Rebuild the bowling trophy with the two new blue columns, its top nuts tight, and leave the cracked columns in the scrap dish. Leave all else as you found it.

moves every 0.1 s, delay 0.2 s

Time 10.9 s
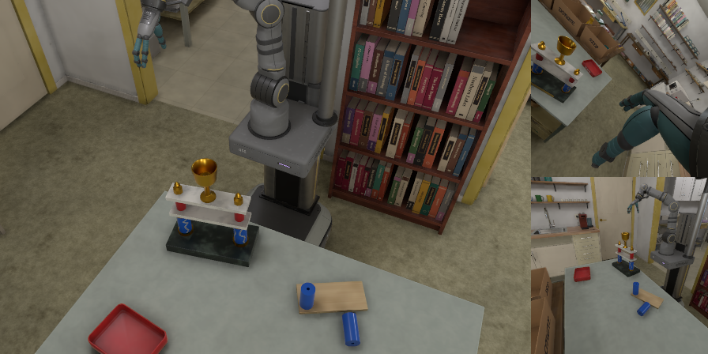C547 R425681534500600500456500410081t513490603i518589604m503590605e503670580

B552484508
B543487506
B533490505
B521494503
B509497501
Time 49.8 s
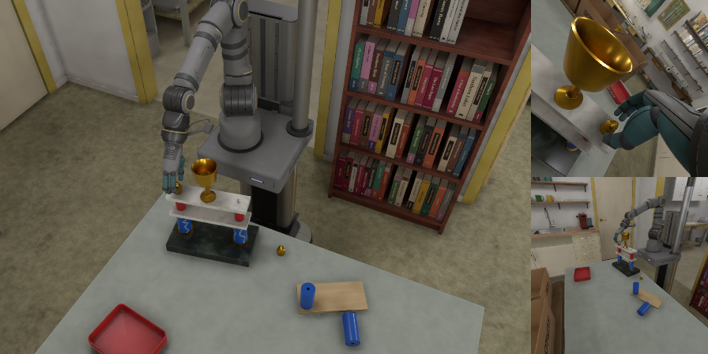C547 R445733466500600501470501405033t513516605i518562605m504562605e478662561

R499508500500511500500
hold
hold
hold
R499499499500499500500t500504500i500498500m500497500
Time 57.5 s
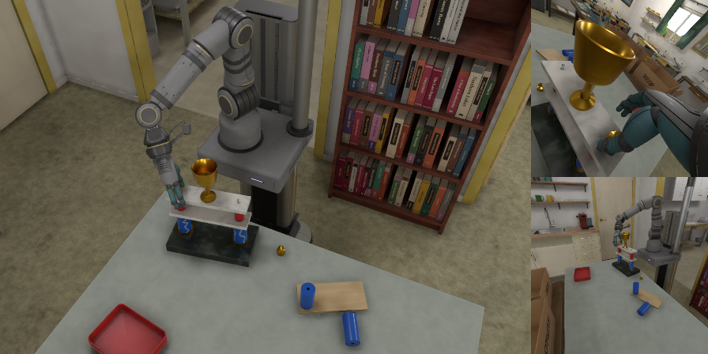C547 R447736462522597503514500401056t515505605i518573606m503573605e481661536

R490501478
R500501474
R514501478t501501500
R523500486
R526499501e506492521
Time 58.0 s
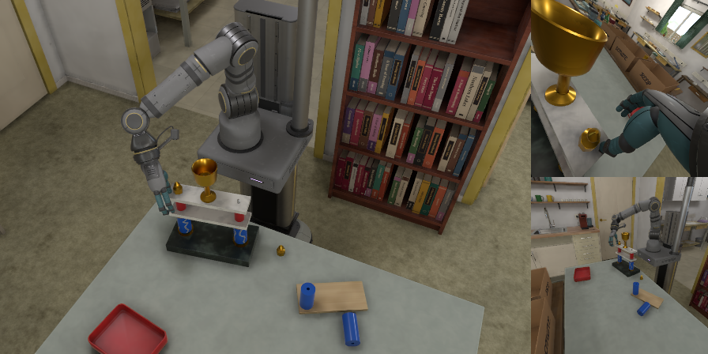C547 R441736455522597503514500401056t511505605i518573606m503573605e484665522

R522498514e499488534
R512499522e490488537
R500500524e483491535
R490501520e485495521
R485501515
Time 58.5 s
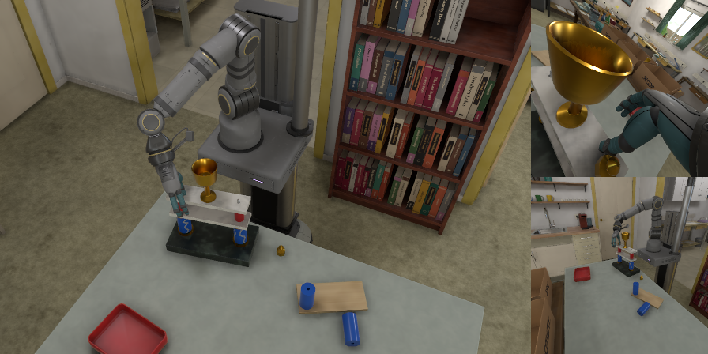C547 R451736456522598503514500401055t512506605i518573606m503573605e485662531

R482500508
R480499501
R480499492t496500500
R482500485
R491501478t497502500
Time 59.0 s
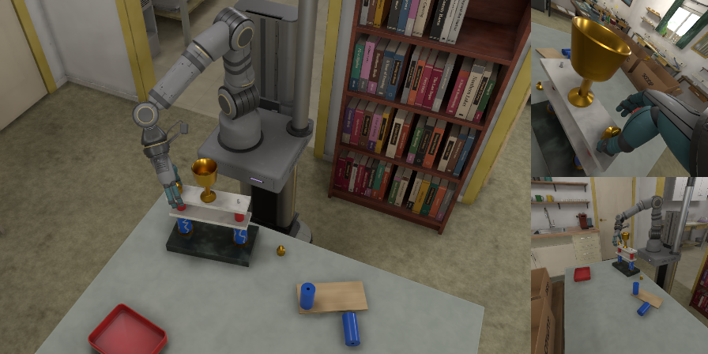C547 R445736462522597503514500401057t515504605i518573606m503573605e482662534

R500501475t498503499
R513501478t501502500
R523500486
R526499500e506492521
R523499513
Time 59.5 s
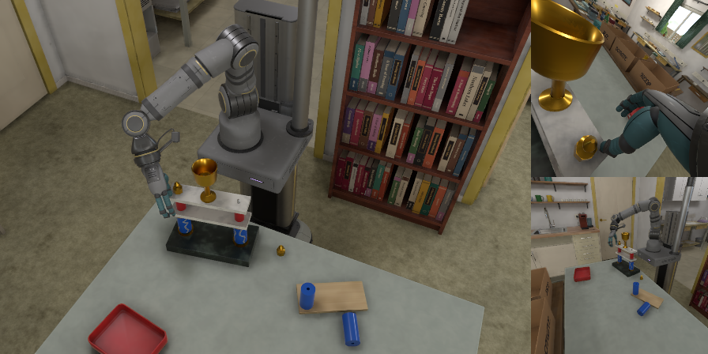C547 R442736453522597503514500401055t511506604i518573606m503573605e485666521

R511499522
R500500524
R490500521
R486500515t499498500
R482500508
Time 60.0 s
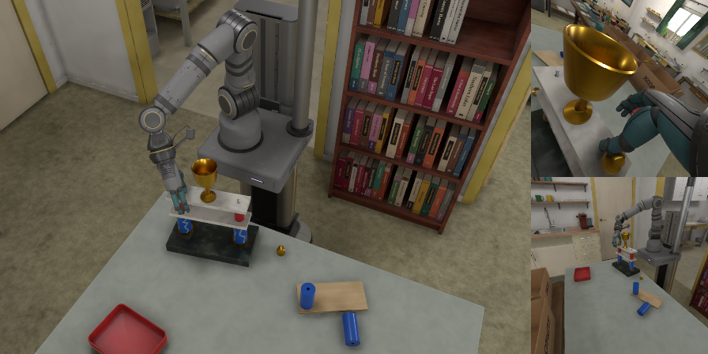C547 R450736458522598503514500401054t514507605i518573606m503573605e483661534

R480500501
R480500492t496500499
R482500485t496502499
R490501478
R500501475
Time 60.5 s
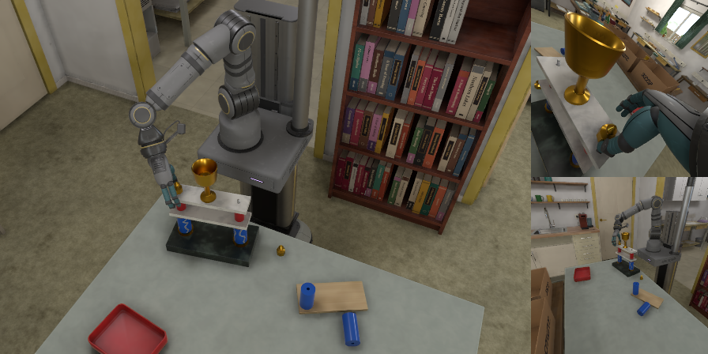C547 R443736461522598503514500401058t514503605i518573606m503573605e483662531

R514501478t501501501
R523499486
R526498500e506492521
R523499514t501500500e499489534
R512500522e490489538
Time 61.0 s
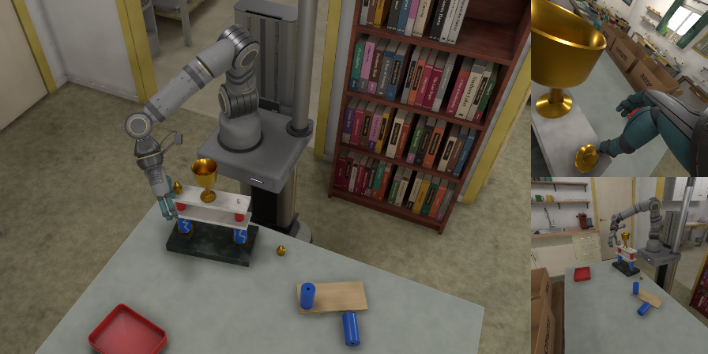C547 R445736452522597503514500401055t512505605i518573606m503573605e485665522

R500500524e482491535
R490500520e485495522
R485500515e493499507
R482500508
R481500502t496499500
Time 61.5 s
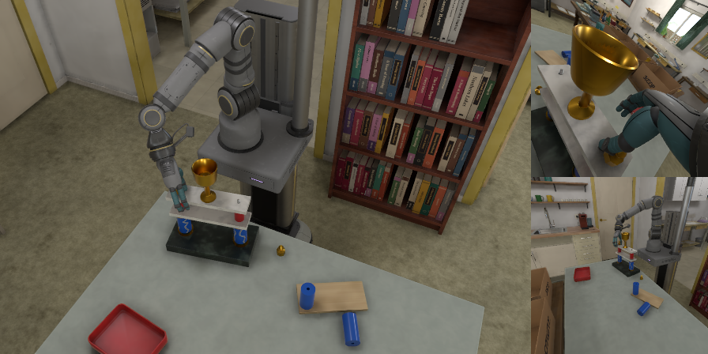C547 R450736459522597503514500401054t514506605i518573606m503573605e482661536

R485500501
R491500502t496502500
R495500504
R497500505t500501500
R498500503t501501500
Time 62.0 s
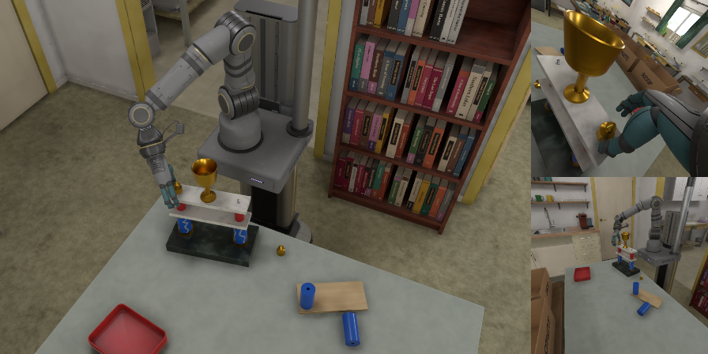C547 R443736462522597503514500401056t512504605i518573606m503573605e483662532

hold
Rt501500500
Rt501500500
hold
R498499498
R495499490
R492500481
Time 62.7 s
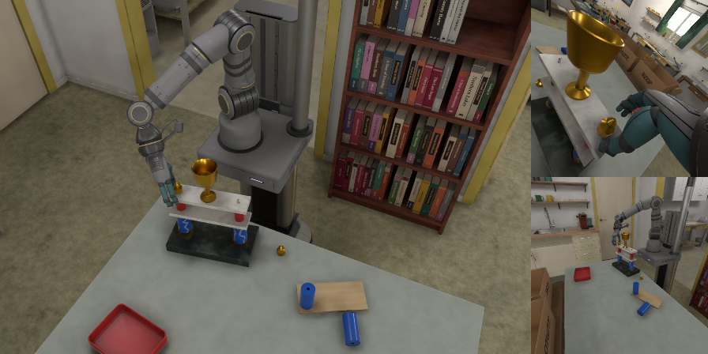C547 R443736463522597503514500401055t512505605i518573606m503573605e482662533

R495501473
R502501471
R513500477
R523500486
R526499501e505491521
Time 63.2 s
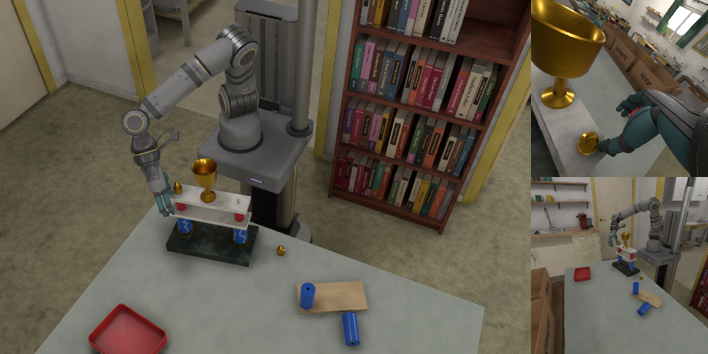C547 R442736454522597503514500401055t513505605i518573606m503573605e484666522

R523499514
R511499522
R500500524
R490501520
R485501515
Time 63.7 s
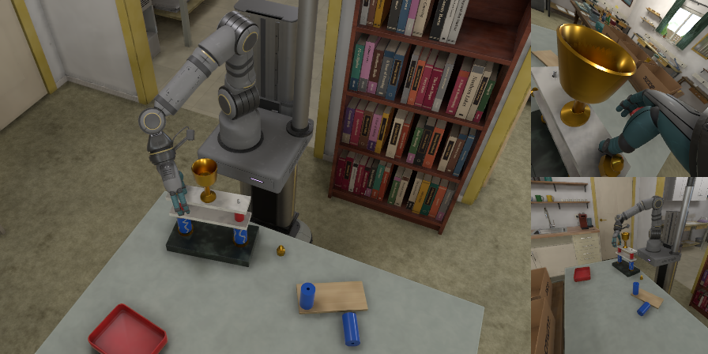C547 R451736457522598503514500401055t513506605i518573606m503573605e484662532

R482500508
R480499501t496499500
R480499492
R482500485t496502500
R490501478
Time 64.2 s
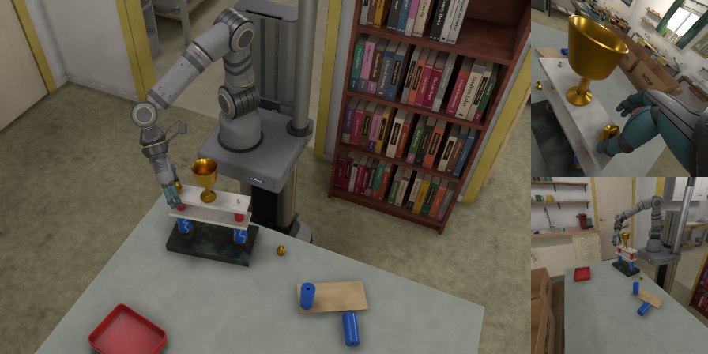C547 R444736461522598503514500401057t514503605i518573606m503573605e482661534

R500501475t499503500
R514501478t501501500
R524500486e509499504
R527499500e506492521
R523499513t501500500e498488535
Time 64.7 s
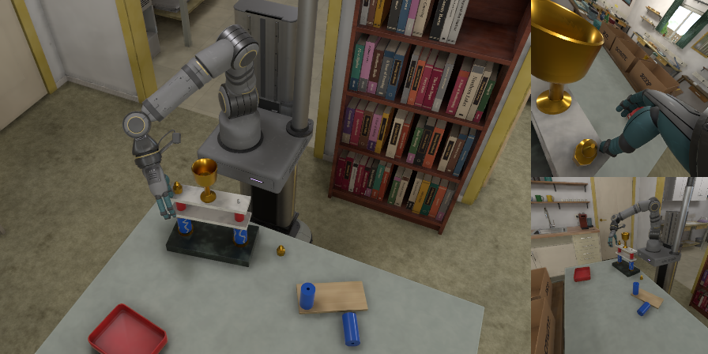C547 R444736452522597503514500401055t511506605i518573606m503573605e484666521

R511499522
R499500524
R490500521
R485500516
R482500508
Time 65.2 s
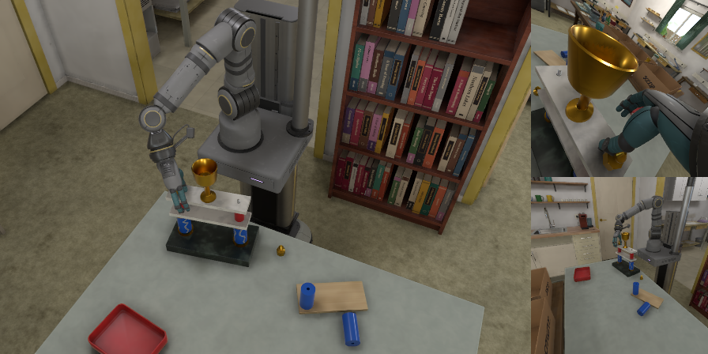C547 R450736459522597503514500401054t514507605i518573606m503573605e483661535

R480500501t496499500
R480500492
R482500485
R490500478t498503500
R500501475
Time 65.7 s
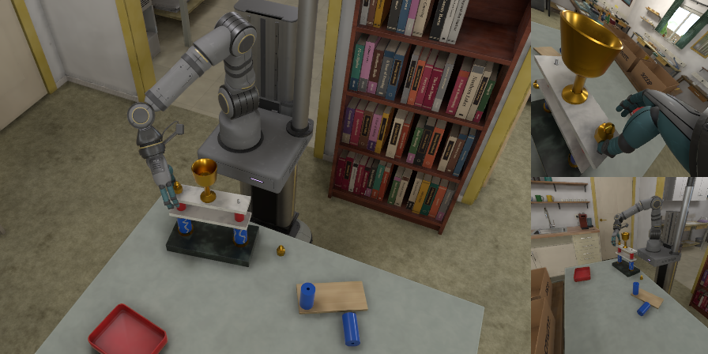C547 R443736460522598503514500401058t513503605i518573606m503573605e483662531

R514501478t501501500
R523500486
R526499500e506492521
R522499513
R511499522
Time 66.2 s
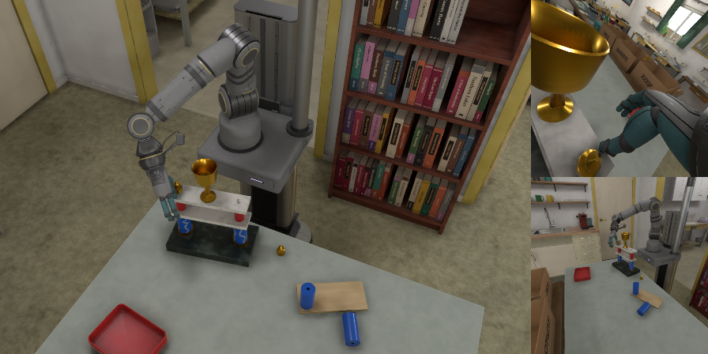C547 R446736452522598503514500401055t512505605i518573606m503573605e485665522

R500500524
R491500521
R485500516
R482500508
R480500501t496499500
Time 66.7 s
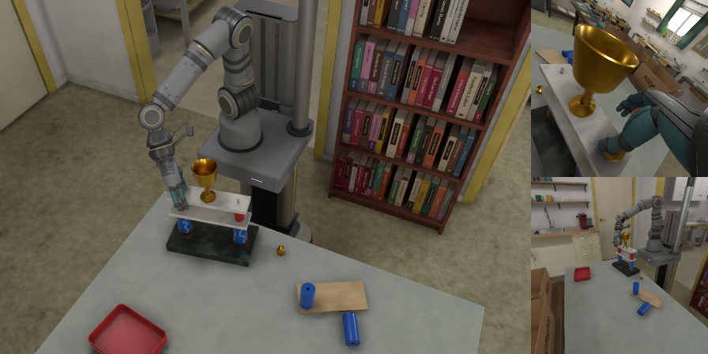C547 R449736460522597503514500401055t515506605i518573606m503573605e481661537

R480500492
R482500485t496502499
R490500478
R500501475
R514501478t501501500
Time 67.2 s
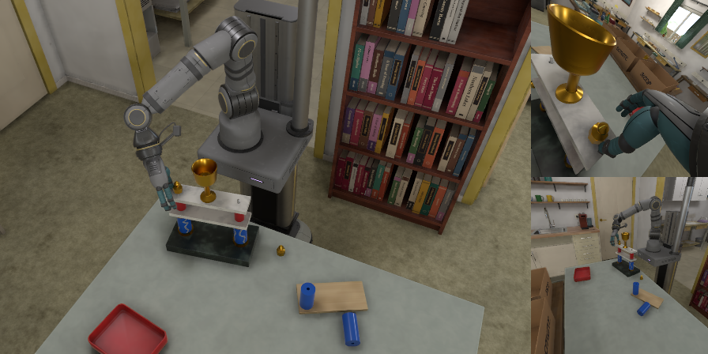C547 R441736459522598503514500401056t511505604i518573606m503573605e483663527

R523500486
R527499500t502500501e506492521
R523499513e499488534
R511499522
R499500524
